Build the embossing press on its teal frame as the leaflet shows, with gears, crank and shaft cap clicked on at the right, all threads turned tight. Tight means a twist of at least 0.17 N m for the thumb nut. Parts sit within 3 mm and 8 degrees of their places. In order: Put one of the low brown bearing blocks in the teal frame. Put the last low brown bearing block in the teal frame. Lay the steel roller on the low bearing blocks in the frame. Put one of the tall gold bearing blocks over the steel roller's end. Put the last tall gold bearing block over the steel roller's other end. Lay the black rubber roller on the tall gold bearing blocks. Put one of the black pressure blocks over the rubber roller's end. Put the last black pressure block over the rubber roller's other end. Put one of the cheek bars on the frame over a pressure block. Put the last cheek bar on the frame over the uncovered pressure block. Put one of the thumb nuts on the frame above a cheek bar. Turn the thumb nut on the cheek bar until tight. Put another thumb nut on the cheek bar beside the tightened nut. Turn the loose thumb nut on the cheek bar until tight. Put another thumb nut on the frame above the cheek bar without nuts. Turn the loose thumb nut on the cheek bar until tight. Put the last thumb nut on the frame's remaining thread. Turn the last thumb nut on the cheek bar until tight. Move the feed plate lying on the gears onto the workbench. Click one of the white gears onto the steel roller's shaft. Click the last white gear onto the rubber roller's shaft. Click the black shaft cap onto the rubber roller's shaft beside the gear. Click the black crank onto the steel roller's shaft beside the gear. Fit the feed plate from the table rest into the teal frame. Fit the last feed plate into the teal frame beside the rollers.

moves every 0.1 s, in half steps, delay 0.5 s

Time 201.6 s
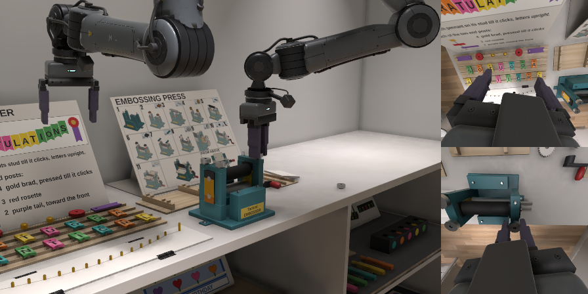C512 R522567557500600500570500571024e609488551 L415542531492599507588503548094e483500464

R500500500500608500500
R500500500500608500500
R500500500500608500500
R500500500500606500500
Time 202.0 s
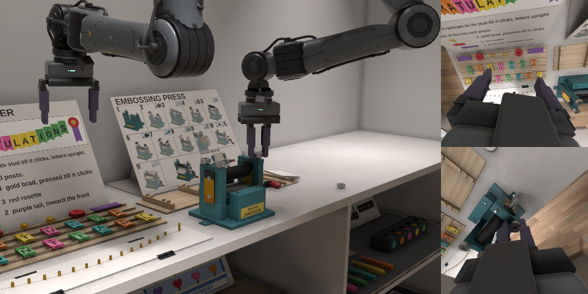C512 R522567557500600500600500495024e607489546 L415542531492599507588503548094e483500464

R498500500500606500500
R498500500500606500500
R500500500500590500500
R500500500500568500510
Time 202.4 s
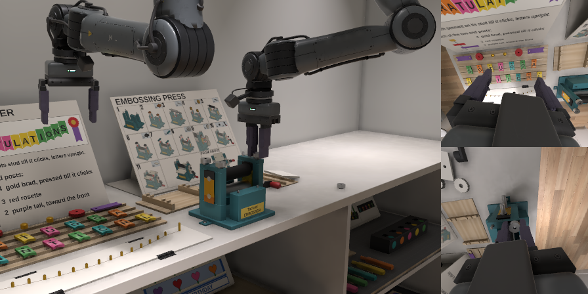C512 R523567557500600500571500429024e602491540 L415542531492599507588503548094e483500464

R500500500500536500508
R500500500500510500500
hold
hold
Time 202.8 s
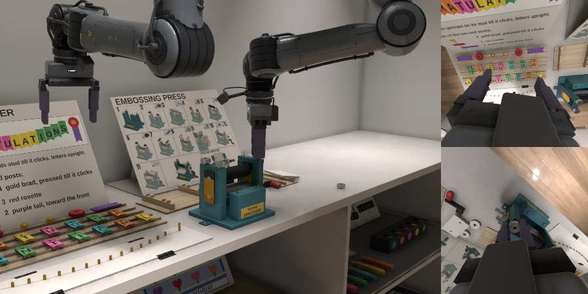C512 R523567556501600500487500401024e589489519 L415542531492599507588503548094e483500464

hold
R498500502502496500500
R498500502502472500500
R500500500500444500500e536510544
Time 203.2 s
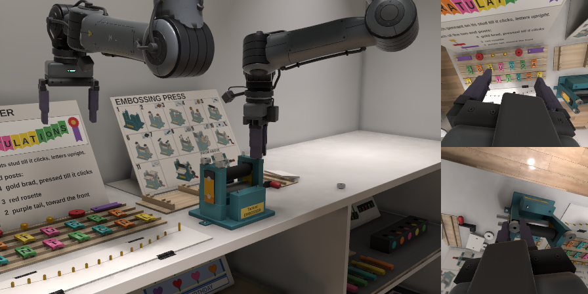C512 R523567556501600500464500407029e586488515 L415542531492599507588503548094e483500464

R502500502500418500500
R500500500498400500500e554514580
R498500500498392500500
R502500500500392500500
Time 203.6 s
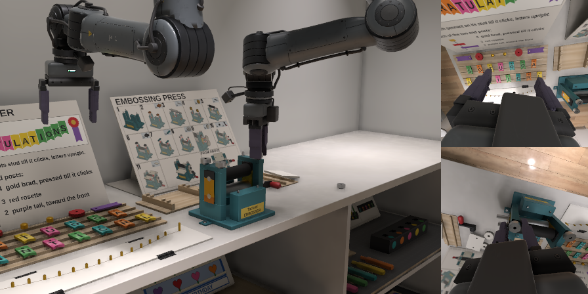C512 R522567556500600500468501405032e587488516 L415542531492599507588503548094e483500464

R500498500498392502500
R498498498498392500500
R498500500500392500500
R500500502500392502500
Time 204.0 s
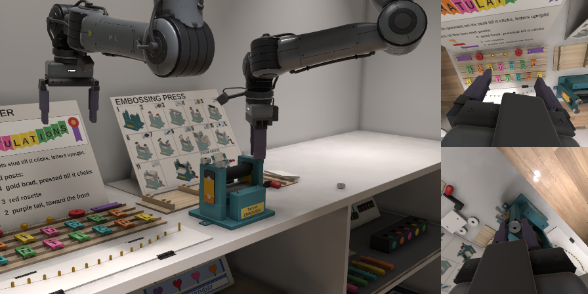C512 R522567556500600500533500406032e598491534 L415542531492599507588503548094e483500464

R500498498498394502500
R500498498498394500500
R498500502500392500500
R498500500500392500500
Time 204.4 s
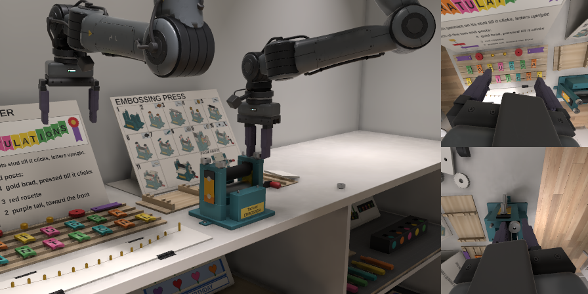C512 R522567557501600501593500463032e605490546 L415542531493599507588503548094e483500464

R500500500498392500500
R500500500498392500500
R500500498498394500500
R500500500500394500500
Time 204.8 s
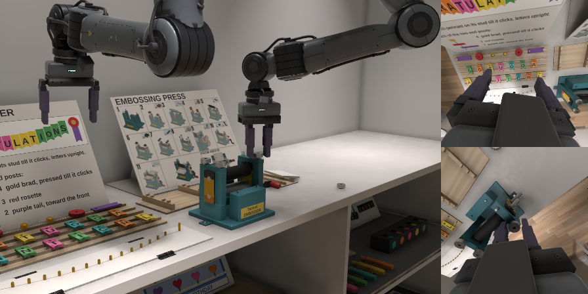C512 R523567557500600500590500544032e609488551 L415542531492599507588503548094e483500464

R500500500500392500500
R500500500500392500500
R498500498498392500500
R500500500498392500500
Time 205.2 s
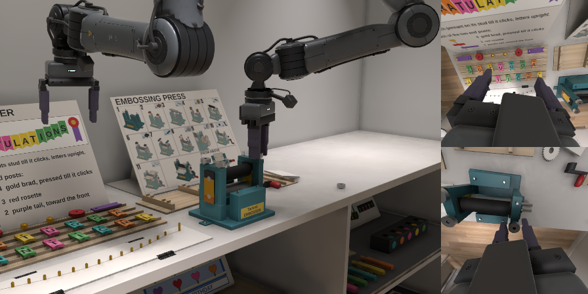C512 R522567557500600500527500596032e610488554 L415542531492599507588503548094e483500464

R500500500500394500500
R500500500500394500500
R500500500498392500500
R500502498498392500500
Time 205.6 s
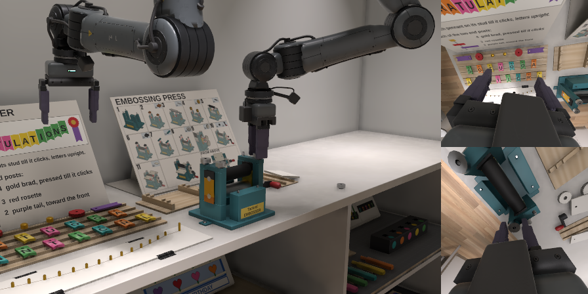C512 R523567557500600501446500584032e608489559 L415542531492599507588503548094e483500464

R500502500500392500500
R500500502500394500500
R500500500500394498500
R500502498500392498500
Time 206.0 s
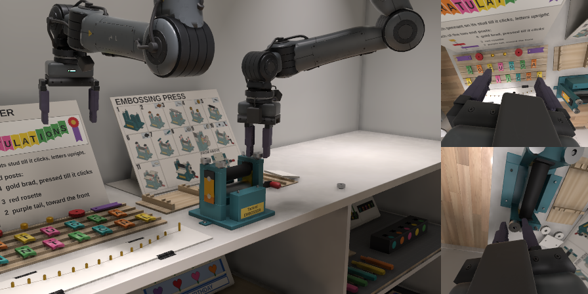C512 R522566557500600500401500516032e604490567 L415542531492599507588503548094e483500464

R500502500498392500500
R502500500498396500500
R500500500500412500500
R498500498500432500500
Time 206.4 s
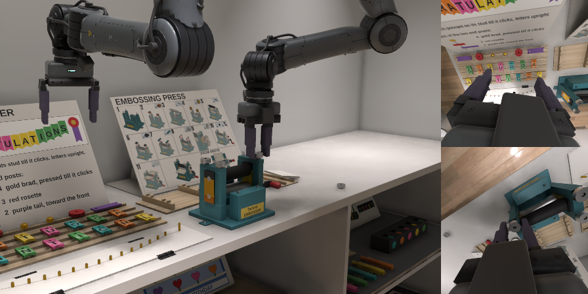C512 R522567557500600500422500438032e596490581 L415542531492599507588503548094e483500464

R500500500498462500500
hold
hold
hold
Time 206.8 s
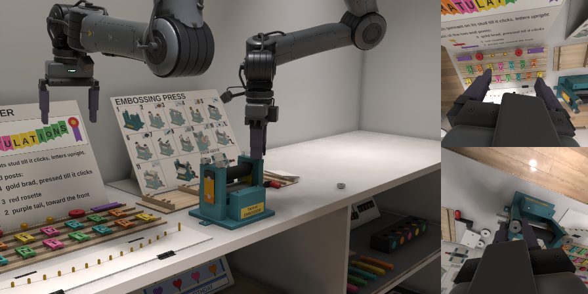C512 R523567557500600500483500401032e590487593 L415542531492599507588503548094e483500464

hold
hold
R500500500500500500486
hold
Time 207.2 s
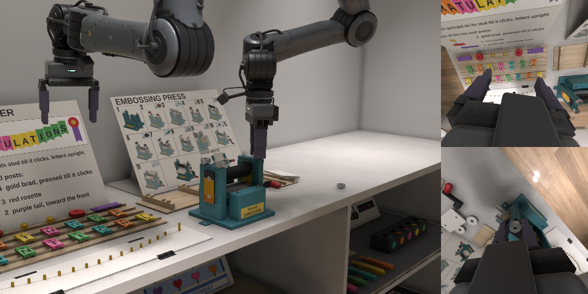C512 R523567557500600500516500401032e587486598 L415542531492599507588503548094e483500464

hold
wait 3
R500500500500516500500
R500500500500542500493e515510474
R500500500500570500504
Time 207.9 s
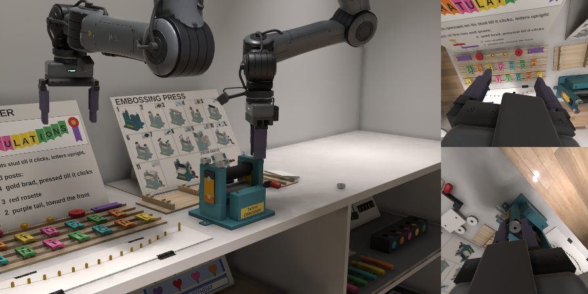C512 R523567556500600500516500401024e587486598 L415542531492599507588503548094e483500464

R500500500500592500500
R500500500500604500500e532516439
R500500500500608500500
R500500500500608500500
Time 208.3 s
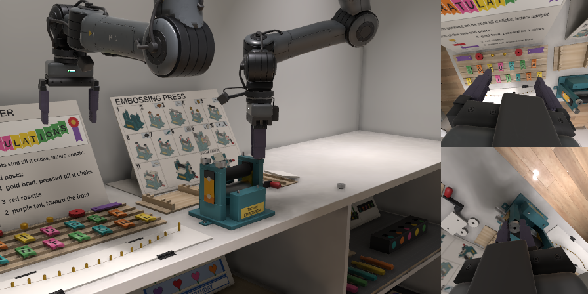C512 R523567556500600500500500400024e589487595 L415542531493599507588503548094e483500464

R500500500500608500500
R500500500500608500500
R500500500500608500500
R500500500500608500500
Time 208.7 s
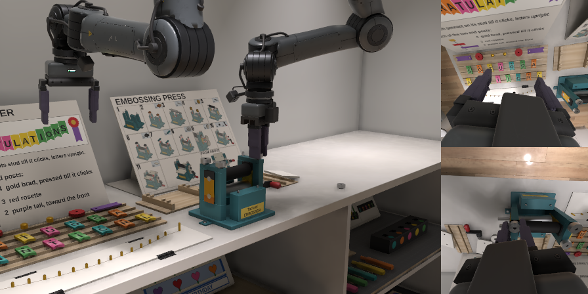C512 R523567556500600500430500428024e596490583 L415542531493599507588503548094e483500464

R500500500500608500500
R500500500500608500500
R500500500498606500500
R500500500498608500500
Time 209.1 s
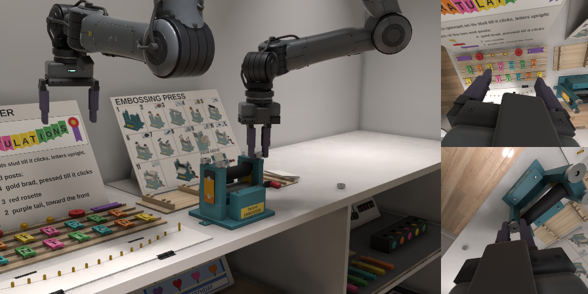C512 R522567556500600500400500504024e603491570 L415542531493599507588503548094e483500464

R500500500500608500500
R500500500500608500500
R500500500500608500500
R500500500500606500500
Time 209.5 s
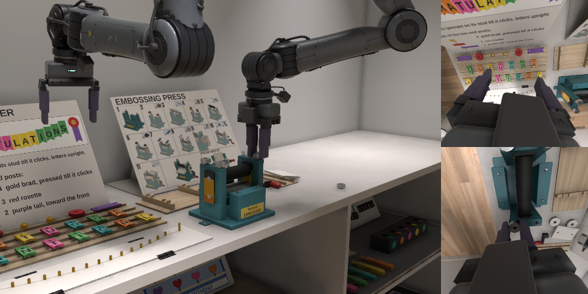C512 R522567557500600500436500577024e608489560 L415542531493599507588503548094e483500464

R500500500500606500500
R500500500500608500500
R500500500500608500500
R500500500500608500500
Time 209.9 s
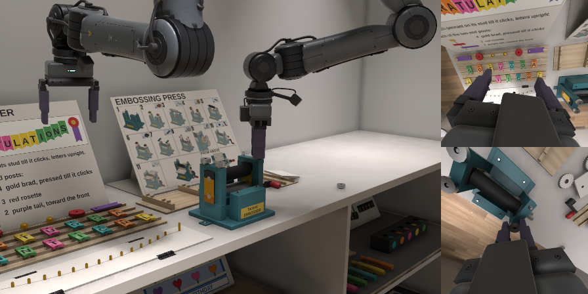C512 R522567557500600500515500599024e610488555 L415542531493599507588503548094e483500464

R500500500500608500500
R500500500500606500500
R500500500500606500500
R500500500500608500500
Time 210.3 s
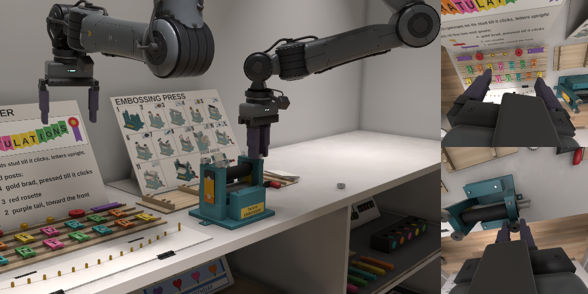C512 R522567556500600500584500555024e609488550 L415542531492599507588503548094e483500464

R500500500500608500500
R500500500500608500500
R500500500500608500500
R498500500500608502500
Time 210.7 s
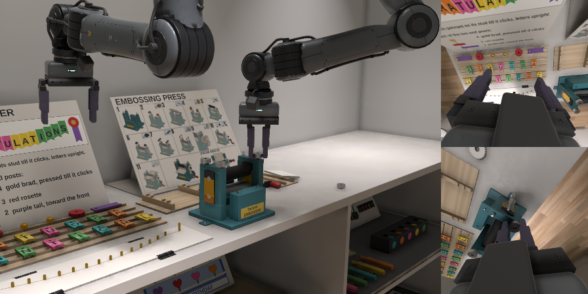C512 R522567557500600500597500475024e606490545 L415542531492599507588503548094e483500464

R498500500500608500500
R498500500500596500500
R498500500500578500500
R498500500500554500510e470486456
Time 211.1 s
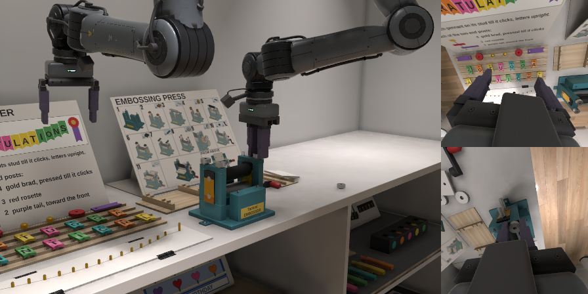C512 R523567557500600500545500411024e599491534 L415542531492599507588503548094e483500464

R498500502500524500509
hold
hold
hold
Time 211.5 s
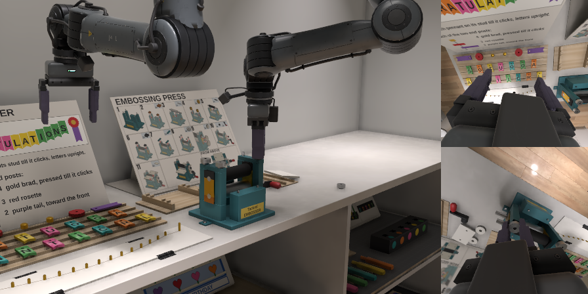C512 R523567556500600500474500404023e587488516 L415542531492599507588503548094e483500464

hold
R500500500500484500500
R500500500500458500500
R500500500500430502500e543512553
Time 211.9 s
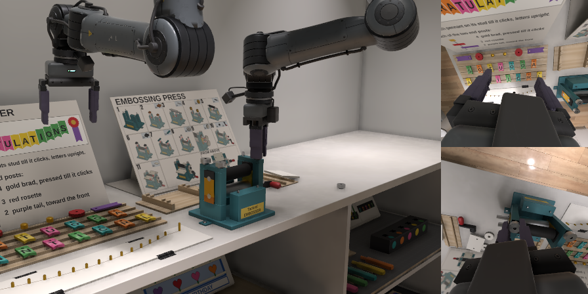C512 R523567556501600500463500407030e586488514 L415542531493599507588503548094e483500464

R500500500500406502500
R502500500500394500500
R500498502500392500500
R500498500500392500500
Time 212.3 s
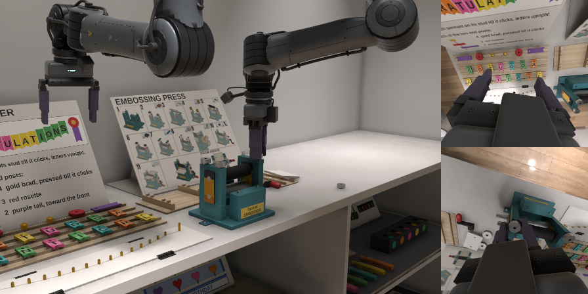C512 R522567556501600500478500402032e588489518 L415542531492599507588503548094e483500464

R500500498500392500500
R500500500498394500500
R498498500498394502500
R498498500498392502500
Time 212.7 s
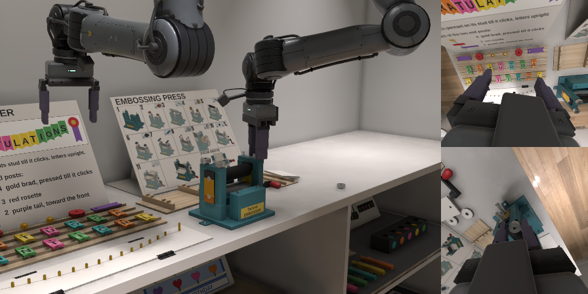C512 R522567557500600500544500410032e597491531 L415542531493599507588503548094e483500464

R500500498500392500500
R498500500500394500500
R498500500498394500500
R500500500498392500500
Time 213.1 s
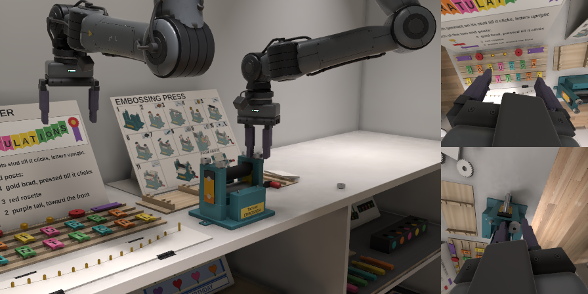C512 R522567557500600500598500483032e606490545 L415542531492599507588503548094e483500464

R500500500500392500500
R500500500500392502500
R500500498498394500500
R500500498498394500500
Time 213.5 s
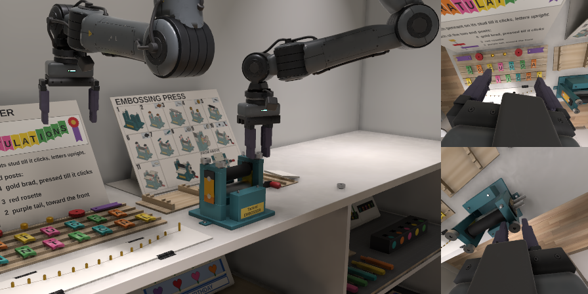C512 R522567557500600501585499553032e608489550 L415542531493599507588503548094e483500464

R498500502500392500500
R500500502500392500500
R500500500498392500500
R500500498498392500500e480508529
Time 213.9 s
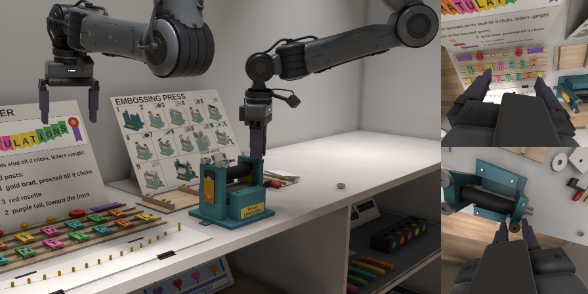C512 R523567556500600500507500600032e610488555 L415542531493599507588503548094e483500464

R500500498500394500500
R500500502500394500500
R500502498500392498500
R500502498500392498500e471506547
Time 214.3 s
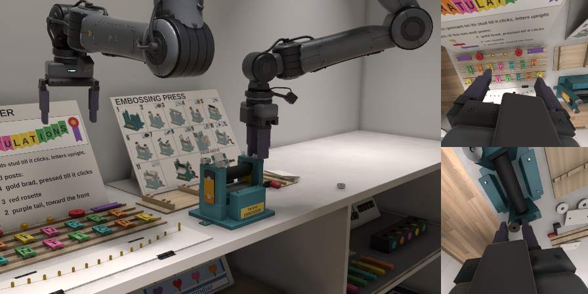C512 R522567557500600500438500578032e609489559 L415542531492599507588503548094e483500464

R500500502498394500500
R500500500498392500500
R500500500500392500500
R500502500500394500500
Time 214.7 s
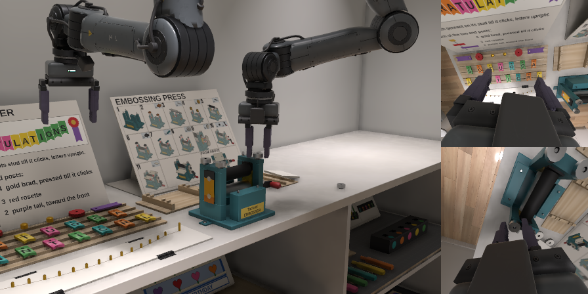C512 R522567556500600500400500506032e604490568 L415542531492599507588503548094e483500464

R500502500500394498500e465488554
R500500500500402498500
R500500498498420500500
R502500502498448500500
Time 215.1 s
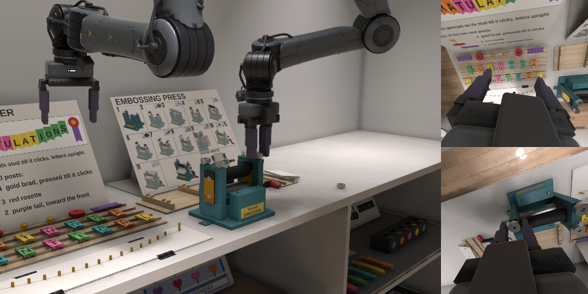C512 R522567557500600500437500422032e595489586 L415542531492599507588503548094e483500464

R502500500498478500500
R500500498
R498500500500500500500
hold
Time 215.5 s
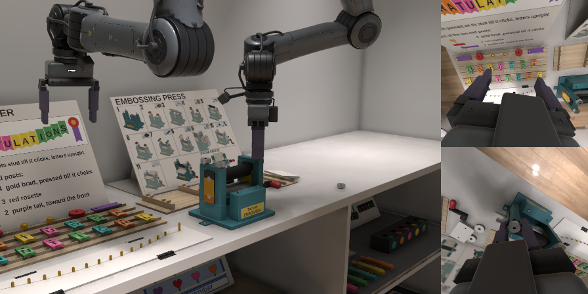C512 R522567556500600501499501400032e589487594 L415542531492599507588503548094e483500464

R500500500500500500468
hold
hold
hold
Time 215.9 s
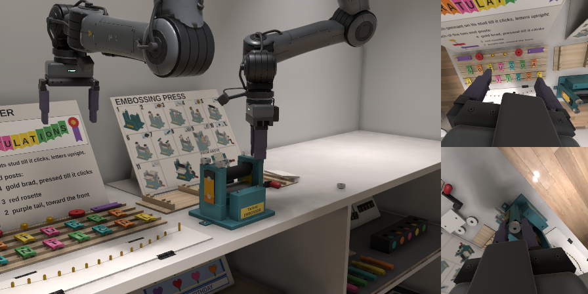C512 R523567557500600500515500401032e586486598 L415542531492599507588503548094e483500464

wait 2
R500500500500516500500
R500500500500542500500
R500500500500570500500e525514464
R500500500500592500500
